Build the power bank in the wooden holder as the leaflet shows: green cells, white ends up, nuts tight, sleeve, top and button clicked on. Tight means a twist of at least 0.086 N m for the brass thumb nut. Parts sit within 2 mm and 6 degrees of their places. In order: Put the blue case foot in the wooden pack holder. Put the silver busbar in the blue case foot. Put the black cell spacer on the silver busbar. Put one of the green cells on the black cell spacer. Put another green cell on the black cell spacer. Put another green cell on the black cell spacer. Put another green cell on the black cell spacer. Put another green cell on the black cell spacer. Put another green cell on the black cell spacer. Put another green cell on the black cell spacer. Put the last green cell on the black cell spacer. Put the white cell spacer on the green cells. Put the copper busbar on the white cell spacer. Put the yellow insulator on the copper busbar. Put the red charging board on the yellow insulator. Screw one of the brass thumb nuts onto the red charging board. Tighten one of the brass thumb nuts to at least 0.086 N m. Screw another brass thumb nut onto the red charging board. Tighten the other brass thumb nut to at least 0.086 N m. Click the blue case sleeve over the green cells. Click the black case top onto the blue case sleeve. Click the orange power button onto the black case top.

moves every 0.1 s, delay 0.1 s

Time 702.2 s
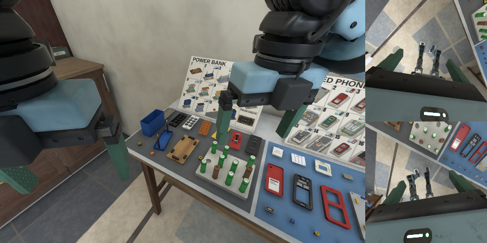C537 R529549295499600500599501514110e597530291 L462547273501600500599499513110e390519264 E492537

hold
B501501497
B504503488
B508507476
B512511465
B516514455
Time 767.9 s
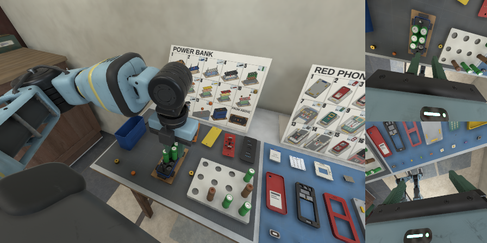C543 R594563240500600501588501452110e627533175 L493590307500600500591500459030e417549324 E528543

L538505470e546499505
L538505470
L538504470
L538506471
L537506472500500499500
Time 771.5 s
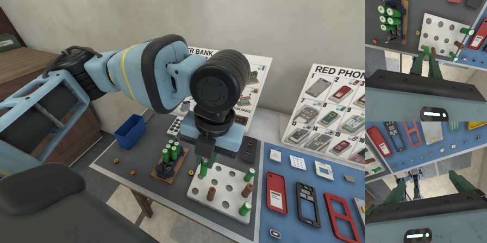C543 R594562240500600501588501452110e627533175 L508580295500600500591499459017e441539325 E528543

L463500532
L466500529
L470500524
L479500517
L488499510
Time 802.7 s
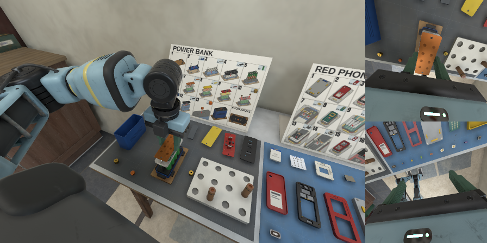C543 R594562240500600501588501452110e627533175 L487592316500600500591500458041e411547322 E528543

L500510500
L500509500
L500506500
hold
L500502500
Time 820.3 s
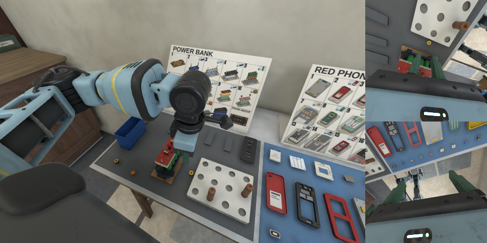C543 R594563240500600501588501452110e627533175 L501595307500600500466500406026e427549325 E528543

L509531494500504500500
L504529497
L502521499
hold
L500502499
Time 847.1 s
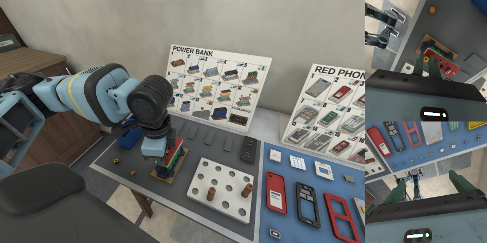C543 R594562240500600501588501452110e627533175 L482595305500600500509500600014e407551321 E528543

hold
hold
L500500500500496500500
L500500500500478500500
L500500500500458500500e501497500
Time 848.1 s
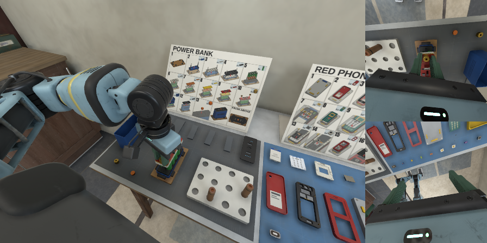C543 R594563240500600501588501452110e627533175 L482596305500600500419500558021e407551321 E528543

L500500500500447500500
L500501500500447500500e499499501
L500500500500446500500
L500499500500447500500
L500499500501447500500
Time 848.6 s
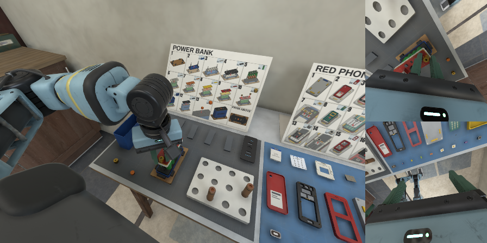C543 R594562240500600501588501452110e627533175 L482595305500600500407500463021e407549321 E528543

L500500500501446500500e500498500
L500500500500447500500
L500500500500447500500
L500501500500446500500e500499500
L500500500500446500500
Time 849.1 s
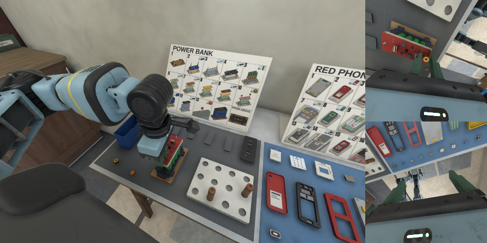C543 R594562240500600501588501452110e627533175 L482595305500600500482500402021e407550321 E528543

L500500500500447500500
L500500500500447500500
L500500500500446500500e500498500
L500500500500446500500
L500500500501447500500
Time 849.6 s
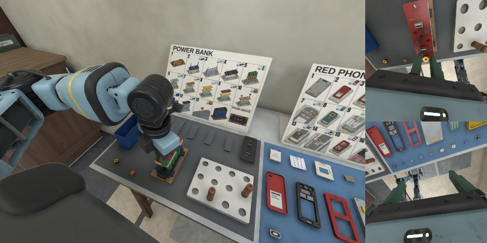C543 R594562240500600501588501452110e627533175 L482595305500600500574500433021e407549321 E528543

L500500500501447500500e500498500
L500500500500451500500
L500500500500469500500
L500500500500489500500
L500500500
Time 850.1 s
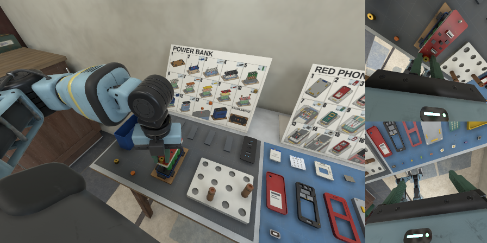C543 R594563240500600501588501452110e627533175 L482596305500600500600500504021e407549321 E528543

L500500500500500500487
hold
hold
hold
L500500500500504500500
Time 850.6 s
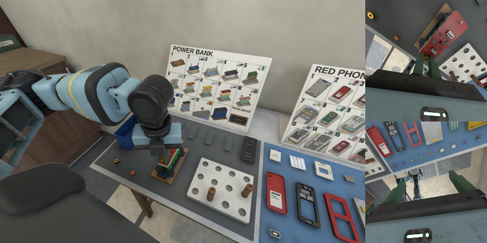C543 R594563240500600501588501452110e627533175 L482595305500600500600500505014e407549321 E528543

L500500500500523500500
L500500500499543500500
L500500500499551500500e500499500
L500500500500553500500
L500500500500554500500
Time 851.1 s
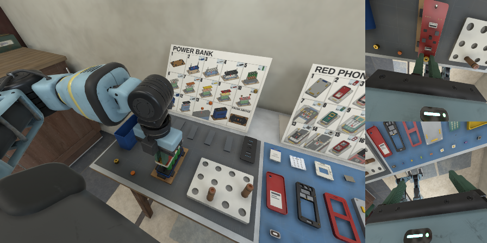C543 R594563240500600501588501452110e627533175 L482595305500600500584500445014e407550321 E528543

L500500500499554500500
L500500500499554500500e500498500
L500500500500554500500
L500500500500553500500
L500500500500554500500
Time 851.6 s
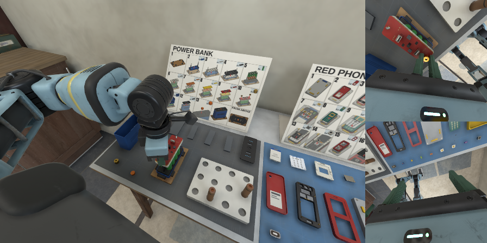C543 R594563240500600501588501452110e627533175 L482595305500600500497500400014e407549321 E528543

L500500500500553500500
L500500500499553500500e500498500
L500500500499554500500
L500500500500554500500
L500500500500553500500
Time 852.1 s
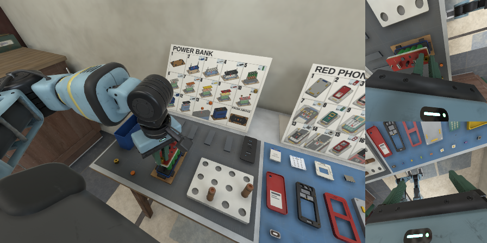C543 R594562240500600501588501452110e627533175 L482595305500600500414500449014e407550321 E528543

L500500500500554500500
L500500500500554500500e500498500
L500500500499553500500
L500500500499554500500
L500500500500554500500
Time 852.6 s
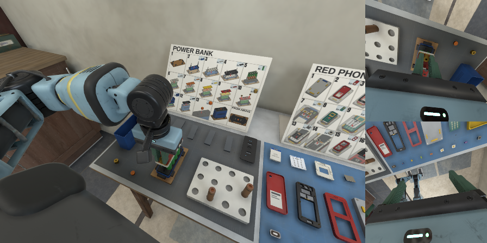C543 R594562240500600501588501452110e627533175 L482595305500600500411500546014e407550321 E528543

L500500500500553500500e501498500
L500500500500553500500
L500500500500553500500
L500500500500550500500
L500500500500532500500
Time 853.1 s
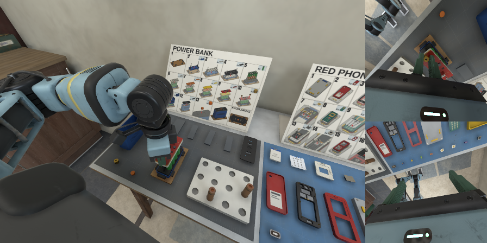C543 R594562240500600501588501452110e627533175 L482595305500600500491500600014e407550321 E528543

hold
hold
hold
L500500500500500500514
L500500500500500500507
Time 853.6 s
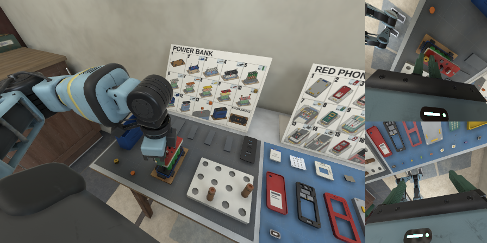C543 R594562240500600501588501452110e627533175 L482595305500600500509500600015e407551321 E528543

hold
hold
L500500500500488500500
L500500500500467500500e500497500
L500500500500452500500
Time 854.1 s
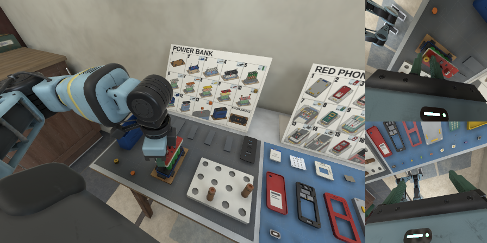C543 R594562240500600501588501452110e627533175 L482595305500600500495500600021e407551321 E528543

L500500500500447500500
L500500500500446500500e502499500
L500500500500446500500
L500500500500447500500
L500500500500446500500e501498500
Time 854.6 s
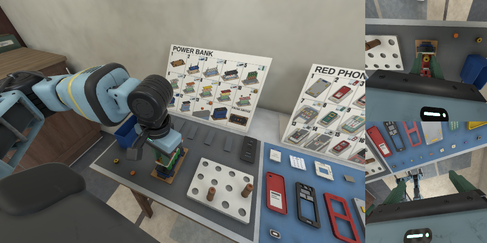C543 R594563240500600501588501452110e627533175 L482596305500600500414500551021e407550321 E528543

L500500500501446500500
L500500500501446501500
L500500499500446500500
L500500500500447500500e500498500
L500500500500447500500
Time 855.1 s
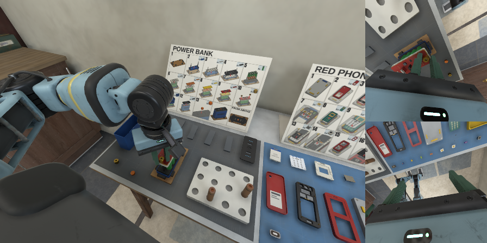C543 R594563240500600501588501452110e627533175 L482596305500600500412500453021e407550321 E528543

L500500500500446500500
L500500500500447500500
L500500500501447500500e501498500
L500500500501446500500
L500500500500446500500
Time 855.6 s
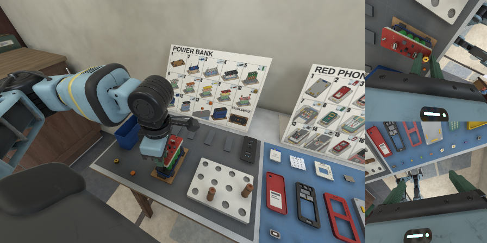C543 R594563240500600501588501452110e627533175 L482596305500600500492500400021e407550321 E528543

L500500500500447500500e501499500
L500500500500447500500
L500500500500446500500
L500500500500446500500e500498500
L500500500501446500500
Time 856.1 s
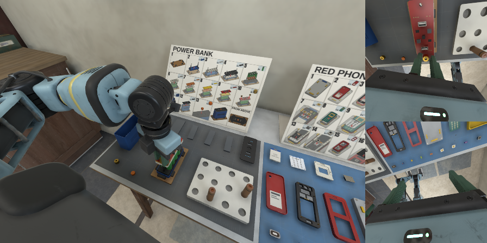C543 R594563240500600501588501452110e627533175 L482596305500600500580500440021e407550321 E528543

L500500500501446500500
L500500500500458500500
L500500500500480500500
hold
hold
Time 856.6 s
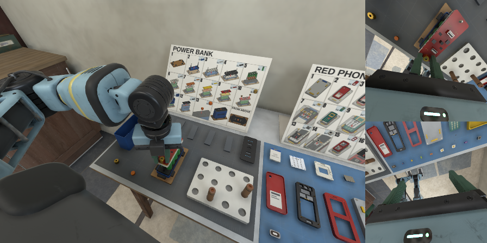C543 R594563240500600501588501452110e627533175 L482596305500600500600500505021e407550321 E528543

L500500500500500500487
hold
hold
hold
L500500500500512500500
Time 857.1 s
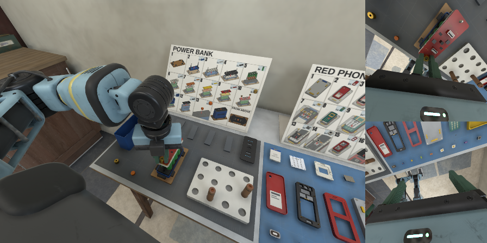C543 R594563240500600501588501452110e627533175 L482596305500600500600500505014e407550321 E528543

L500500500499534500500e500497500
L500500500499549500500
L500500500499553500500
L500500500500553500500
L500500500500554500500
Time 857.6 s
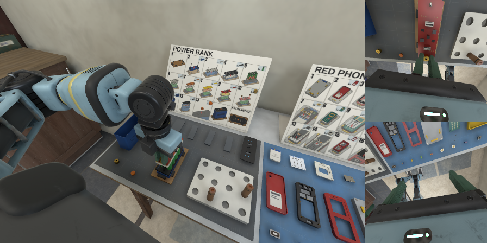C543 R594563240500600501588501452110e627533175 L482596305500600500578500437014e407550321 E528543

L500500500499554500500e501498500
L501500500499554500500
L501500499499554500500
L501500499499554500500
L500500499499553500500e500499500
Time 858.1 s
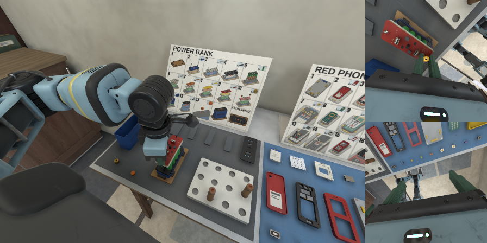C543 R594563240500600501588501452110e627533175 L482596305499600500487500401014e407550321 E528543

L500500499499553499500
L500500499499554499500
L501500499499554500500
L501500499500554500500e500498501
L500500499500554500500
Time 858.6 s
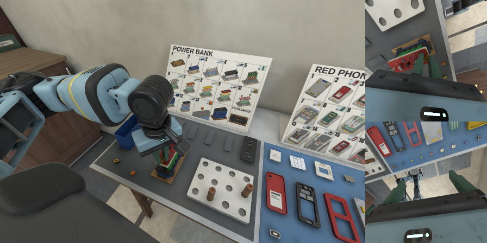C543 R594562240500600501588501452110e627533175 L482596305500600500409500458014e407550321 E528543

L500500499499554500500
L500500500499554500500
L500500501500554500500e499499500
L501500500500554500500
L501500500500554500500
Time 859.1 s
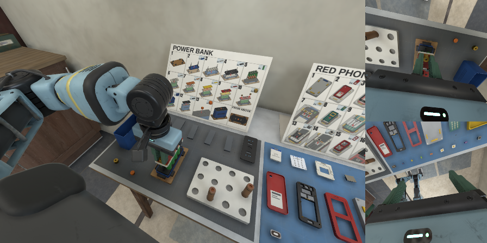C543 R594562240500600501588501452110e627533175 L482595305500600500416500554015e407549321 E528543

L501500500499554500500
L500500500499554500500e500498499
L500500499500554500500
L500500500500542499500
L500500499499520500500
